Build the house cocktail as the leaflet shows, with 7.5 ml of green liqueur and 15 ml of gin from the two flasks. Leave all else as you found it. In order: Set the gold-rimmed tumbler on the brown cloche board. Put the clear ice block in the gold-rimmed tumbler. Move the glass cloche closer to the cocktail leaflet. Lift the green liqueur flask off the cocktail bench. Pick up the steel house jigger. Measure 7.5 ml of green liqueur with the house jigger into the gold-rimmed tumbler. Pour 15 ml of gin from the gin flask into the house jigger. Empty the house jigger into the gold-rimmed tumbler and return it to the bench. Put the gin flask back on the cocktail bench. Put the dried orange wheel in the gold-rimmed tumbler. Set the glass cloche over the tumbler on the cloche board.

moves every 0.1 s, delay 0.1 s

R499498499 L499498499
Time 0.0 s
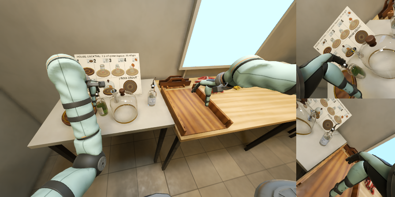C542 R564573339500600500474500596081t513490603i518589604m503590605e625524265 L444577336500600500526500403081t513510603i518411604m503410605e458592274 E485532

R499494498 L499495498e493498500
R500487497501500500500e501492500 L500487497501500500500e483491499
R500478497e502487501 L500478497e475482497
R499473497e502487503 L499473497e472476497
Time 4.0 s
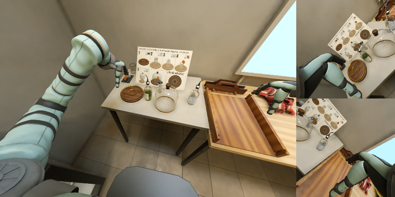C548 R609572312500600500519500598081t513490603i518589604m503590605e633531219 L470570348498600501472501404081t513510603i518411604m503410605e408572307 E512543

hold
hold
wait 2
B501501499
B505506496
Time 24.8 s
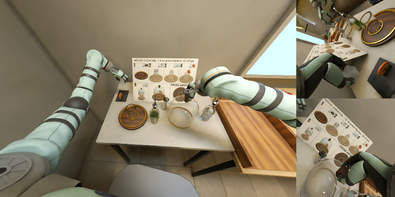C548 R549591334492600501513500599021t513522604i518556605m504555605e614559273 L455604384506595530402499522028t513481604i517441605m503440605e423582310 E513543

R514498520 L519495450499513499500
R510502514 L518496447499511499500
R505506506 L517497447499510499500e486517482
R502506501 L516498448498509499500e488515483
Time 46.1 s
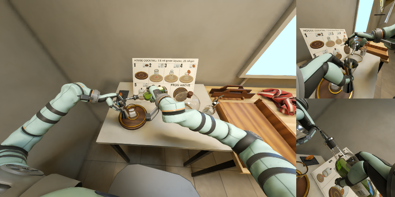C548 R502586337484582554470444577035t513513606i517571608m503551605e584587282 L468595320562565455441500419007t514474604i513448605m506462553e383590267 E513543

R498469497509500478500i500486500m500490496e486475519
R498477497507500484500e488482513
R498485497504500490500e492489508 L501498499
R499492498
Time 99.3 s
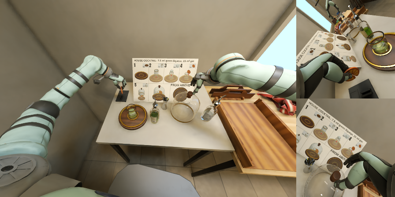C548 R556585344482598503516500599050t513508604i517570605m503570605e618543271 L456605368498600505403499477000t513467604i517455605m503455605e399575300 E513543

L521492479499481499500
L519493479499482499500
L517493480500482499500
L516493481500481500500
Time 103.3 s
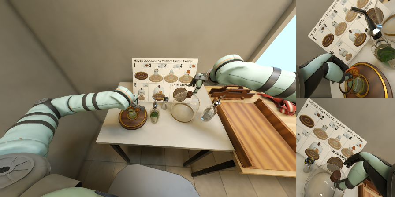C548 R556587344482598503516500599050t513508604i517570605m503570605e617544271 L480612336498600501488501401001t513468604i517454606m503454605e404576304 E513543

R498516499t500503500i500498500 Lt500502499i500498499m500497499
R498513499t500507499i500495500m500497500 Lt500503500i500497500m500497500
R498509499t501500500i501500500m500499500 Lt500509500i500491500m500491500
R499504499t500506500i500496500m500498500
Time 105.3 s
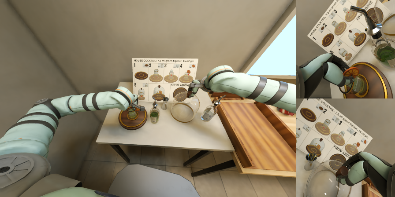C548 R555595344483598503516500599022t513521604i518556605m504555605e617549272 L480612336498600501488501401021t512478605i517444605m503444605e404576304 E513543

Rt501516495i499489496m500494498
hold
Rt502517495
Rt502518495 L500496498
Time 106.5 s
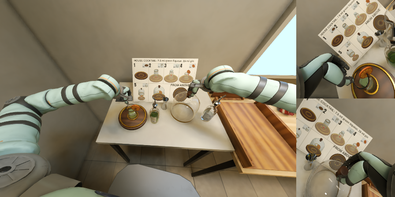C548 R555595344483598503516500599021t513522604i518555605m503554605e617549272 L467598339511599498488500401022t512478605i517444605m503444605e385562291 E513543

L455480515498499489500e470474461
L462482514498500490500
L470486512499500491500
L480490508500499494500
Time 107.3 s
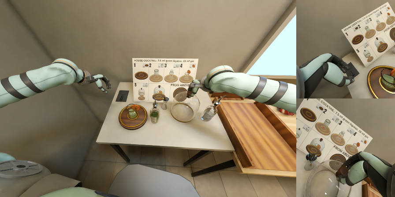C548 R555595345483598503516500599021t513522604i518556605m503555605e617549272 L444589348532595496489499401022t512478605i517444605m503444605e374549274 E513543

hold
hold
hold
R501499498
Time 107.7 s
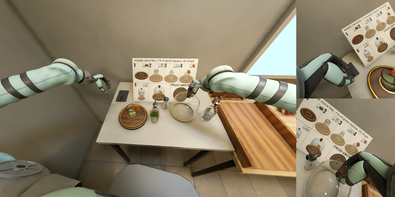C548 R555595345483598503516500599021t513522604i518556605m503555605e617549272 L444589348531595496490499401022t512478605i517444605m503444605e374549274 E513543

hold
hold
R501496499
R501491499
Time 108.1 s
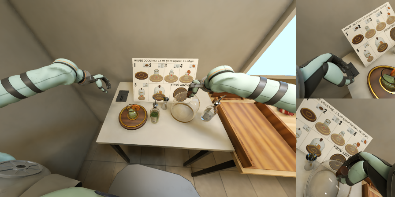C548 R555595344483598503516500599021t513522604i518556605m503555605e617549272 L444589348531595496490499401022t512478605i517444605m503444605e374549274 E513543

R501481499
R500469498
R499456498e497474501
R497448499e495471502
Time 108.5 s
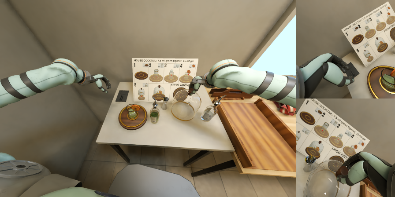C548 R555588344483598503517500599021t513522604i518556605m503555605e617545271 L444589348531595496490499401022t512478605i517444605m503444605e374549274 E513543

R495445501500499500500e493473503
R492446503e489475506
R489446504500498500500e486474507 Le501501502
R485448505501497500500e482476510
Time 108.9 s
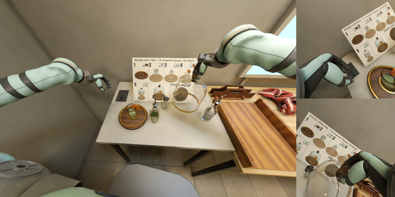C548 R553566345483598503516500599021t513522604i518556605m503555605e614532272 L444588348531595496490499401022t512478605i517444605m503444605e374549274 E513543

R479451508501496500500e477479514
R474455511500495500500e471479517
R467464514500493500500i498488496m501494498
R460473516501492500500
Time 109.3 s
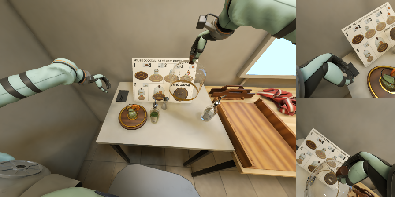C548 R542543350483598501508500600021t513522604i518556605m503555605e600520280 L444589348531595496490499401022t512478605i517444605m503444605e374549274 E513543

R456484518501492500500
R453494519501491500500
R452499517501490500500
R452502514501490501500
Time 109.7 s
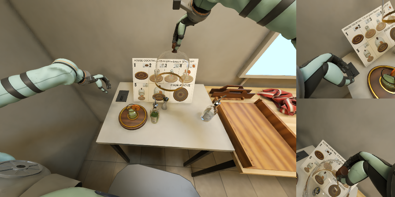C548 R522538359483599498494501600021t513522605i517556605m504555605e581519289 L444589348531595496490499401022t512478605i517444605m503444605e375549274 E513543

R451503508501489501500
R450503502501487501500
R451504492501486501500
R454505481501485500500
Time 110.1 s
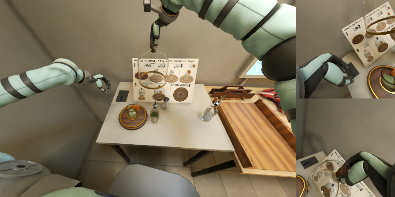C548 R502540362483598495479501598021t513522605i517556605m504555605e567521293 L444589348531595496490499401022t512478605i517444605m503444605e375549274 E513543

R460504470501485500500
R466505463501485501500
R471510460500486501500
R475514461500487501500
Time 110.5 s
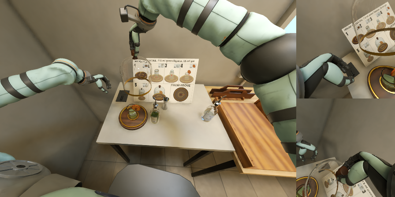C548 R484543351485599493457500590021t513522605i517556605m504555605e561524294 L445589348531595496490499401022t512478605i517444605m503444605e375549274 E513543

R481519469500490501500
R487522479499494500500
R494517489499497500500
R499511495500498500500
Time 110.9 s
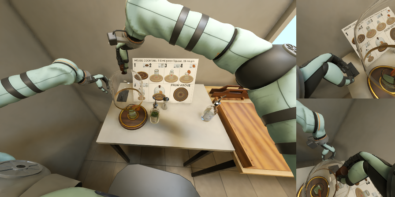C548 R474554337486599490443500582021t513522605i517556605m504555605e561530296 L444589348531595496490499401022t512478605i517444605m503444605e375549274 E513543

hold
R502499498
hold
hold
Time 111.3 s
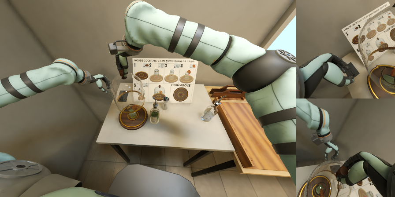C548 R474556337486599490442500582021t513522605i517556605m504555605e561531296 L445589348531595496490499401022t512478605i517444605m503444605e375549274 E513543

R501500498500500501500
R501505498
R502513499
R501521498500500501500
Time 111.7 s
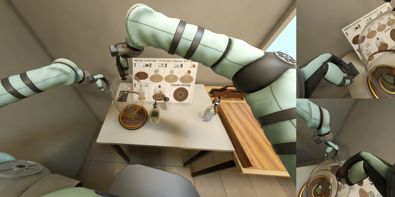C548 R474558337485598490442500582021t513522605i517556605m504555605e562532296 L445589348531595496490499401022t512478605i517444605m503444605e375549274 E513543

R501528498
R501532498
R501533498
R501532498t500518495
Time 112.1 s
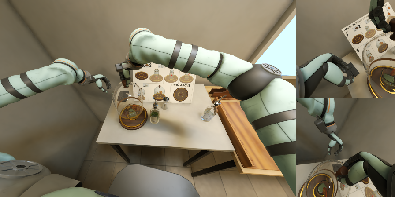C548 R474571337485598490442499582021t513522605i517556605m504555605e564540297 L444589348531595496490499401022t512478605i517444605m503444605e375549274 E513543

R501528498
R501523498
R501516498
R501510498
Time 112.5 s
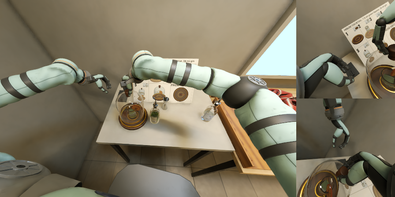C548 R474585337485598490442499582021t512522605i517556605m504555605e565549297 L444589348531595496490499401022t512478605i517444605m503444605e375549274 E513543

R502507498
R501506499
R501504499
R501502498
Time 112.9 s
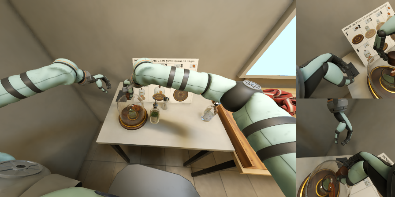C548 R474590337485598490442499582021t512522605i517556605m504555605e565552297 L444589348531595496490499401022t512478605i517444605m503444605e375549274 E513543

hold
hold
hold
R502499499t501514496i500491497m500496498
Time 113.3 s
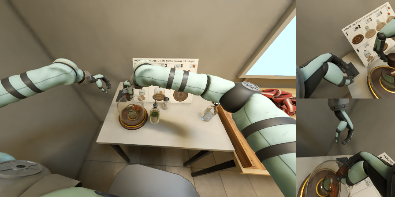C548 R474591337485598490442499582021t512522605i517556605m504555605e565553297 L445589348531595496490499401022t512478605i517444605m503444605e375549274 E513543

Rt500505499i500497499m500498499
Rt500499500i500501500m500501500
R501499499t500498500m500501500
Rt500498500i500501500m500502500
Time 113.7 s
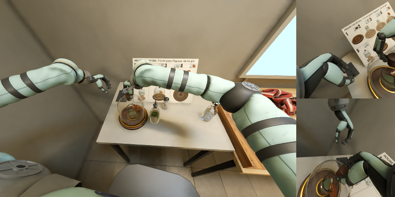C548 R474591337485598490442499582024t513520605i517558605m504556605e565553297 L445589348531595496490499401022t512478605i517444605m503444605e375549274 E513543

Rt500498500i500502500m500503500
Rt500495500i500506500m500506500
Rt500491500i500510500m500510500
Rt500493500i500508500
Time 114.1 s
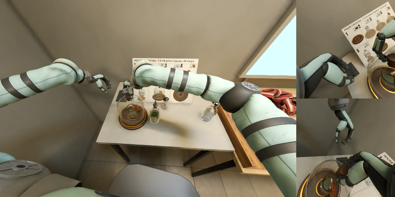C548 R474591337485598490442499582029t513518605i517560605m504559605e565553297 L444589348531595496490499401022t512478605i517444605m503444605e375549274 E513543

hold
hold
Rm500501500
hold
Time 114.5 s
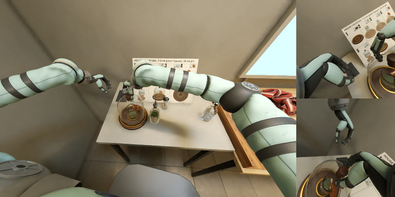C548 R474591337485598490442499582043t513511605i517568605m504567605e565553297 L444589348531595496490499401022t512478605i517444605m503444605e375549274 E513543

R502496499
R502492499
R502485497
R501478494e500483501
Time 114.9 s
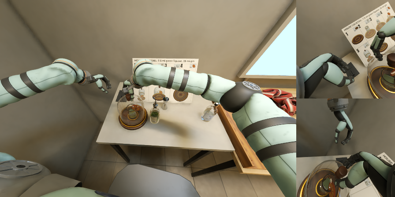C548 R474590337485598490442499582044t513511605i517568605m503567605e565552297 L444589348531595496490499401022t512478605i517444605m503444605e375549274 E513543

R499469486
R496463478
R494465477
R495472480
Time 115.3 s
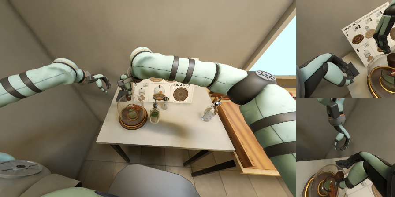C548 R473577331485598490443499582044t513511605i517568605m503567605e565542297 L444588348531595496490499401022t512478605i517444605m503444605e375549274 E513543

R497480485
R499488491
R500494495
R501497498
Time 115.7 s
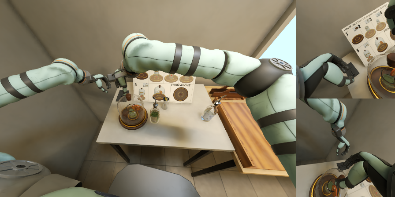C548 R471569325485598490443499582044t513511605i517568605m503567605e565535297 L444588348531595496490499401022t512478605i517444605m503444605e375549274 E513543

hold
hold
hold
hold
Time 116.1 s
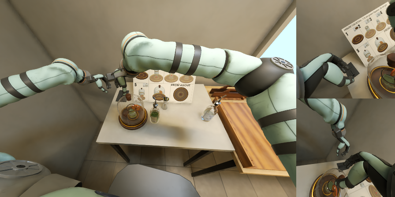C548 R471568325485598490442499582044t513511605i517568605m503567605e565535296 L444588348531595496490499401022t512478605i517444605m503444605e375549274 E513543

hold
hold
hold
hold
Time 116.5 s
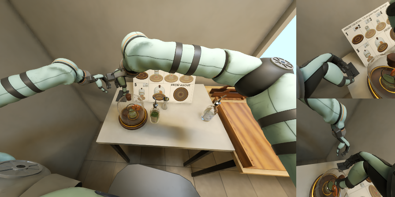C548 R471568325485598490442499582044t513511605i517568605m503567605e565535296 L444588348531595496490499401022t512478605i517444605m503444605e375549274 E513543

hold
hold
hold
hold
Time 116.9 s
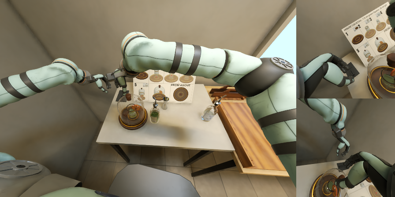C548 R471568325485598490442499582044t513511605i517568605m503567605e565535296 L444588348531595496490499401022t512478605i517444605m503444605e375549274 E513543

hold
hold
hold
hold
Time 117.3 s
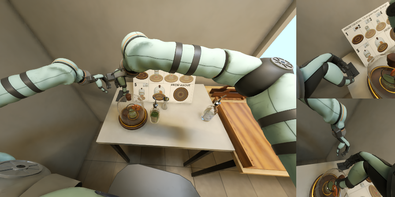C548 R471568325485598490442499582044t513511605i517568605m503567605e565535296 L444588348531595496490499401022t512478605i517444605m503444605e375549274 E513543

done
